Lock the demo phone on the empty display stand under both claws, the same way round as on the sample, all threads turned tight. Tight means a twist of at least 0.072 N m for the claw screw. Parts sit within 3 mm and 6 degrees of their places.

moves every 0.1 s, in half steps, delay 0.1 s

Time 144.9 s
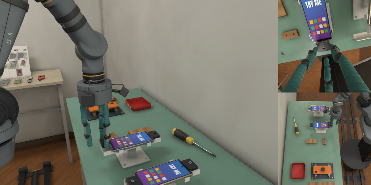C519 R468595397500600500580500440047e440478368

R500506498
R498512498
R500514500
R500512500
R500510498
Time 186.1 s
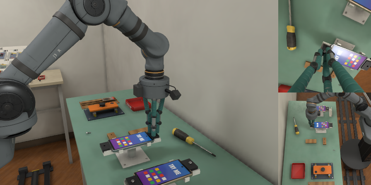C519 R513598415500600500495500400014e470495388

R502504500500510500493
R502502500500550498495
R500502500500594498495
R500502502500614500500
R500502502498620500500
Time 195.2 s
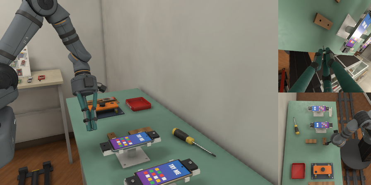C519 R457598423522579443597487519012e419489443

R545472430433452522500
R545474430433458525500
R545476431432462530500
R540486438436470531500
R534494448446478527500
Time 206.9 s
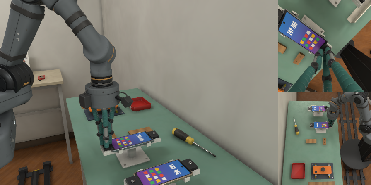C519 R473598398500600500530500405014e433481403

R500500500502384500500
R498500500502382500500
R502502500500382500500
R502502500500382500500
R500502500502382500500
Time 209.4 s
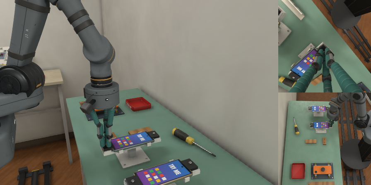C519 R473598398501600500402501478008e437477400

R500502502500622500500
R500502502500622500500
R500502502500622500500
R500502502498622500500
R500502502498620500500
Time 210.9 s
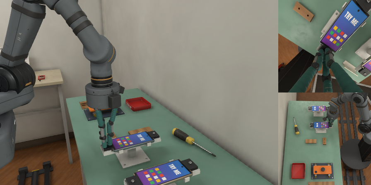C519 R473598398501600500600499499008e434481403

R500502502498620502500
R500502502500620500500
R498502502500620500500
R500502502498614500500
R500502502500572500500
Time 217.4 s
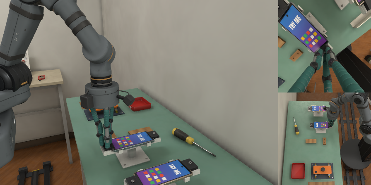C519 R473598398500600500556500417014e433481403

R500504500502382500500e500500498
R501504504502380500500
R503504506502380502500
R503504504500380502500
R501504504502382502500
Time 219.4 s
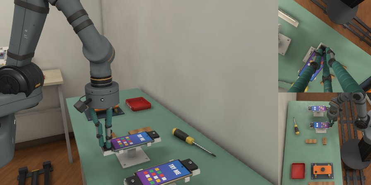C519 R473598398500600500406500465014e437477399

R503504504500484500500
R500504502500546502500
R500504502500596502500
R500502500500618500500
R498502502498620500500
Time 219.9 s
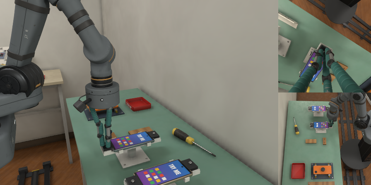C519 R473598398500600500401500512009e437478400

R500502502498620500500
R500502502500622500500
R500502502500622498500
R500502502500622500500
R500502502500622500500
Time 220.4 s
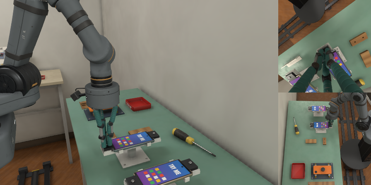C519 R473598398500600500468500595008e436479401

R500502502500622500500
R500502502498622500500
R500502502498622500500e495508507
R500502502500622500500
R500502502500622500500
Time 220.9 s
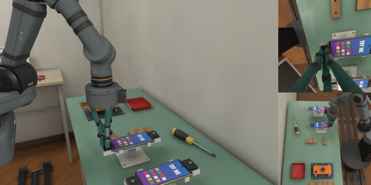C519 R473598398500600500571500570008e435480402

R500502502498622500500
R500502502498620500500
R500502502498620500500
R500502502500622500500
R500502502500622500500
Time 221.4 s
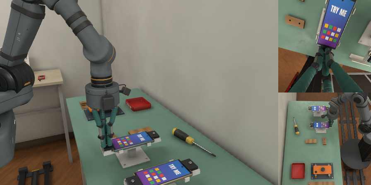C519 R473598398500600500594500466008e434481403

R500502502498620500500
R500502502498620500500
R500502502500612500500
R500502502500572500500
hold
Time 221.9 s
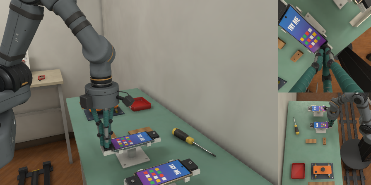C519 R473598398500600500526500403008e433481403

hold
hold
R500502502500504500510
R500502502500496500506
R500502502500454502500
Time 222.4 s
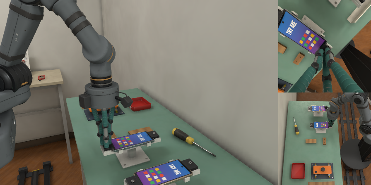C519 R473598398500600500525500403013e433481403

R500504502500408502500
R500504500502388500500e500500498
R498504502502384500500
R498504502500384502500
R503504504500384502500
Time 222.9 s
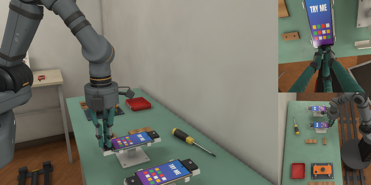C519 R473598398500600500594500467014e433481403

R502504502502384502500
R500504502502384500500
R498504502502384500500
R498504502502386502500
R498504500502386502500
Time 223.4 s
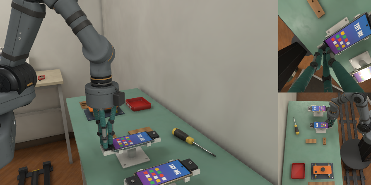C519 R473598398500600500572500569014e435480402

R498504500502384502500e502500500
R500504502500382500500
R503504504500384500500
R502504502502384500500
R498504500502384502500
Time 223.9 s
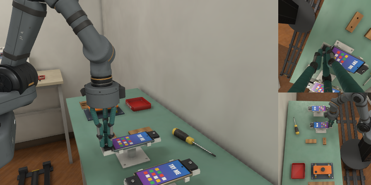C519 R474598398501600500473500596014e435479402

R496504501500384502500
R498504502500384502500
R502504500502384502500
R500504500502386502500
R500504500500384500500
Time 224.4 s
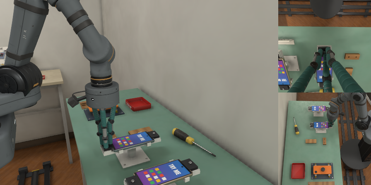C519 R473598398500600500402500520014e437478400

R500504502500384500500
R500504502500384502500
R498504500500392502500
R498504500500434502500e504502499
R496504501500476502500
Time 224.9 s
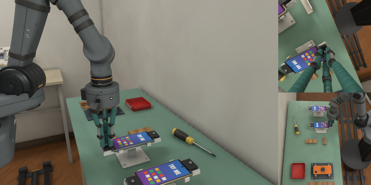C519 R473598398500600500426500433014e438477399

hold
hold
R498504500500502502493
R498504500500510500493
R498504500500550500493
R500502502500594500490
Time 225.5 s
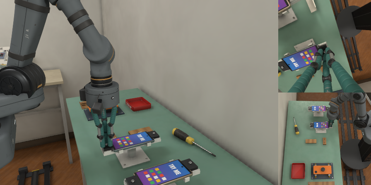C519 R473598398501600500423501436009e437477399

R500502502500614502500
R500502502500618502500
R500502502498620500500
R500502502498618500500
R500502502500618500500
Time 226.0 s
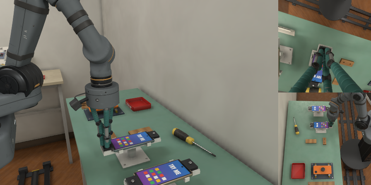C519 R473598398500600499406500535008e437478401

R500502502500620500500
R500502502500618500500
R500502502500620500500
R500502502498620500500
R500502502498620500500
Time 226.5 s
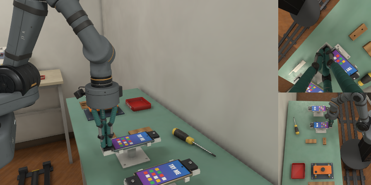C519 R473598398500600500488500599008e436479402

R500502502500618500500
R500502502500618500500
R500502502498618500500
R500502502498618500500
R500502502498618500500
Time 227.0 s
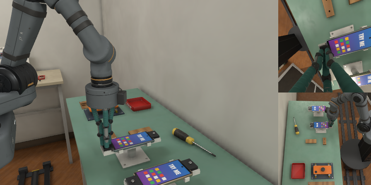C519 R473598398500600500582500557008e435480402

R500502502498618500500
R500502502498618500500
R500502502498620500500
R500502502500620500500
R500504502500620500500
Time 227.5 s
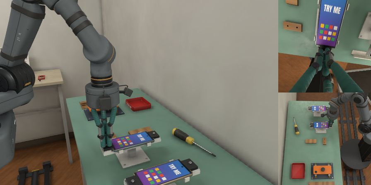C519 R473598398500600500589500454008e434481403

R498504502500620500500
R500504502498610500500e493512505
R500504502500570500500
R498504502500528500510
R500504502500508500506
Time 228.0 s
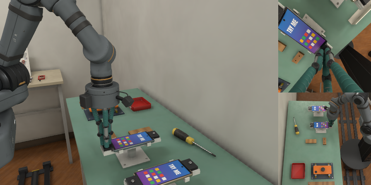C519 R473598398501600500524500403008e432482403

hold
hold
hold
hold
hold
R500490502
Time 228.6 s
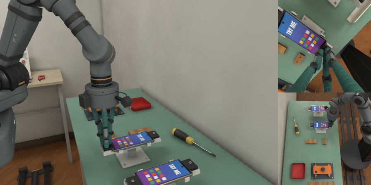C519 R473598398500600500523500403013e432482403

R503474504500500502540
R522462510502492500540
R546460521504482497540
R575470538504472497540
R598484550506466497536
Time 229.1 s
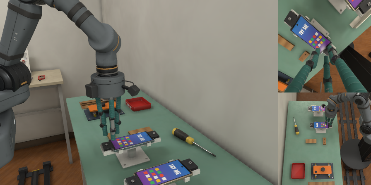C519 R483589403501600502535501406039e434481405

R609498557506464497500
R611506556507464495500
R611512556507462493500
R609516557507462493500
R611520558507464493500
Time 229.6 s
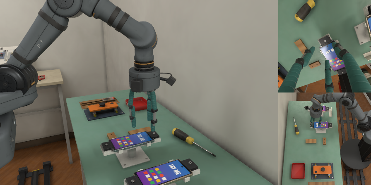C519 R512590418502600507566503425067e457493409

R611526556507464491500
R606532553507464491500
R598534550507466491500
R587540544507470491500
R571544537505474491500
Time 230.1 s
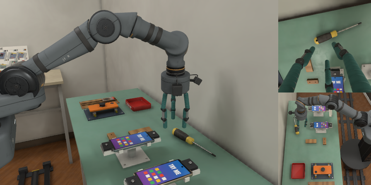C519 R539599433504599512586502450067e479513411

R546540523505480493500
R526530512503488493500
R513516504
R504506501502498498500
hold
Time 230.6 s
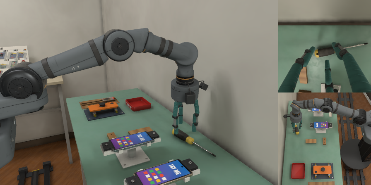C519 R545605436506599514591500460067e485521411

hold
hold
hold
R500510498
R499520496500502500500
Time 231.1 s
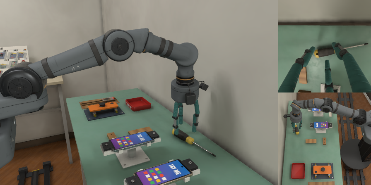C519 R545606436507599514591500459067e485521411

R500528498
R500532500
R500528498
R500518498500500498466
R500506500
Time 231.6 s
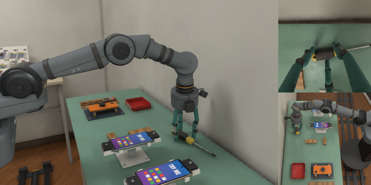C519 R545613435507599514591499459066e485524412

hold
hold
hold
hold
hold
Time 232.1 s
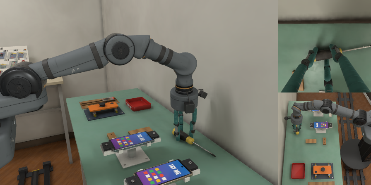C519 R545613435507599514591499459046e485524412

hold
hold
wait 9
R500488500502500502500
R496472499505500503500
R482450491514500510500
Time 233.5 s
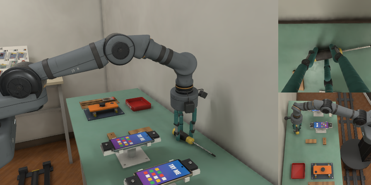C519 R545612435507599515591500459046e485523411

R465432484523498518500
R451422474533498525500
R438422468535498529500
R429422465538498530500
R425422464538496530500
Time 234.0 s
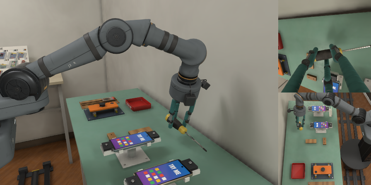C519 R533593429489591539589527463046e484510394

R425426462536496530500
R424428460536496532500
R422430460536496532500
R420430459536494532500
R418432457536494532500
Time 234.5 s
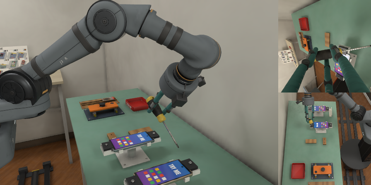C519 R513573419466568565578559480046e483503375

R419434455536494532500
R417438453536494532500
R417442453536494532500
R415450452536494530500
R417460451534492531500
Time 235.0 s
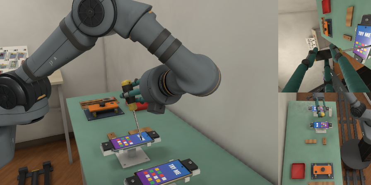C519 R490557406449531580559580506046e482500358

R428482457529492528500
R444504467524494520500
R466518481517494515500
R485520492510496510500
R496514499
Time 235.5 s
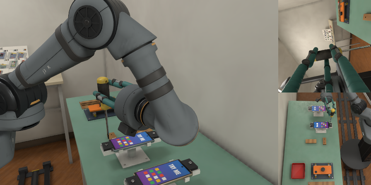C519 R475556398442502581542587528046e486508349

R498506498502500500500
hold
hold
hold
hold
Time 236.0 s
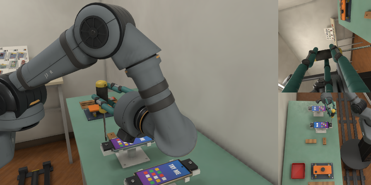C519 R475557397442501581541586529046e487509348

R500508502
R501516504500502500500
R501516504500504500500
R498514502
R498510500
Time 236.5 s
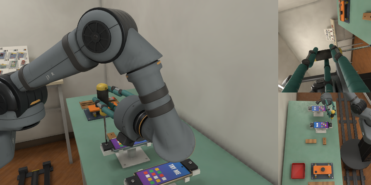C519 R475560398443500582542586528046e487511348

R500508500500502500500
R500504498500516500500
R500502498500528500500
R499500496500534500500
R500500498500534500500
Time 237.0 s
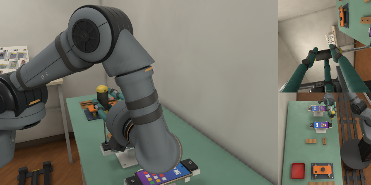C519 R475562398459500591546587521046e483509342

R500500498500534500500
R500500498500534500500
R500500498500534500500e456486469
R500500498498534500500
R500500498498534500500
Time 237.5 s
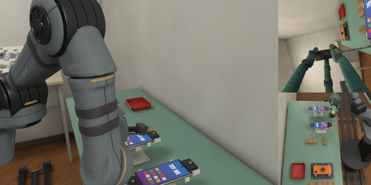C519 R475562397491500600550586505046e472505333

R499498496500534500500
R499498496500536502500
R500498498500534502500e449494472
R500498498500520502500
hold
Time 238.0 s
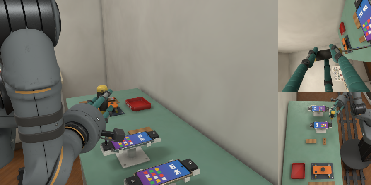C519 R474562397520500598549586490046e460503325

R502492500
R500486500e490490514
R496482499e485486519
R498484500e490486514
R500488502e494492513
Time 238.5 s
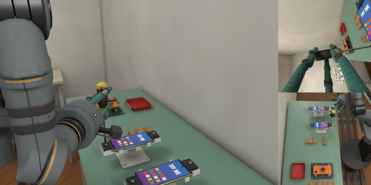C519 R474558397520500598549587490046e457500328

Re495498509
R500498500
hold
hold
R511498504500494500500
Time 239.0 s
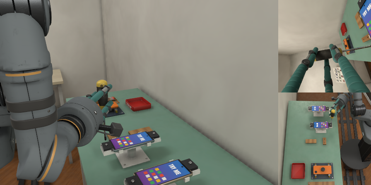C519 R474558397520500598549587490046e457499329

R526496512500488500500
R548496522500480500500
R566494529502472500500
R573492534502468500500
R575494534502470500500
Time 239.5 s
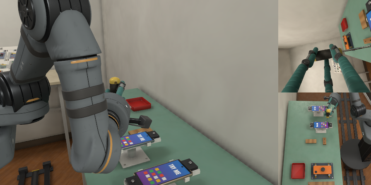C519 R488556403496500600550587502046e473502343

R572494532502474500500
R566496529502474502500
R561500526500476502500
R557502523500480500500
R552502520502482500500
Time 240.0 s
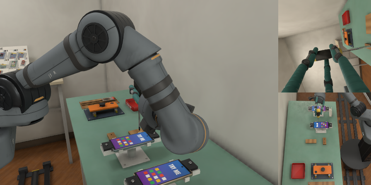C519 R506555411470500595547587515046e489514354

R546506519502482500500
R539510516500486500500
R533514513500490500500
R519512505500494502500
R508510501500496502500
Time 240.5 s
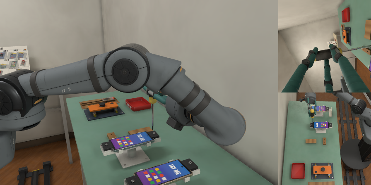C519 R515557415456499590544587522046e497529357

R504506497
R502504500
R502502500e501502492
hold
hold
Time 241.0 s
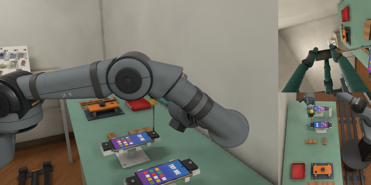C519 R515558415455499589544587523046e497532356

hold
hold
hold
R500506500502500498500
R498512500
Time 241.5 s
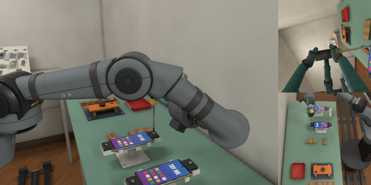C519 R515559415455499589544587523046e497532356

R498514502502502500500
R500510500502504500500
R500506498500514500500e491468485
R500504498500526498500
R500502498500534498500
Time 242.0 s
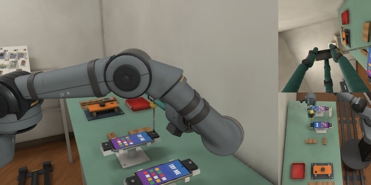C519 R515561415466498594547586519045e496526354

R498500500498534500500
R498500500498532500500
R498500498500534500500
R499500496500534500500
R500500498500532502500
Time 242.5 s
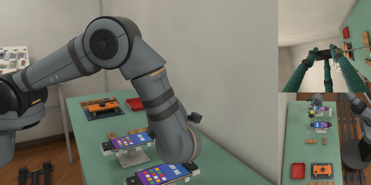C519 R515561414500498600551586502045e488512350

R500500498498532502500
R498500498500532502500
R498498498500532502500
R498498498500530502500
R498500500500518502500
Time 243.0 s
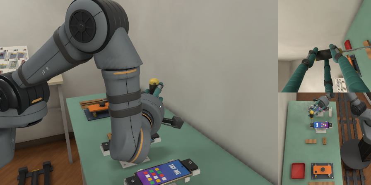C519 R515561414532498595549586486045e482505348

R498498500
R500494500
R500488500
R498482500
R500480500
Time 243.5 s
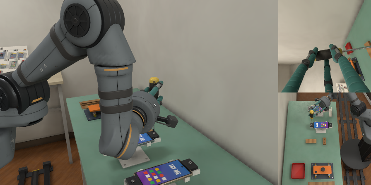C519 R515559414534498594548586485045e480503349

R502488498
R500494498
R500498500
hold
hold
hold
